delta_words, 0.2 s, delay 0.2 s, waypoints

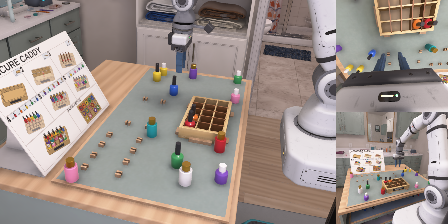R 62 428 1057, 0 100 -1, -26 -1 -97, 35. Base. Camera 601, 2 50 87, 100 -4 0

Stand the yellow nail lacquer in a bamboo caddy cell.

R left 19 down 6 away 53 tipaway 1 B500500500
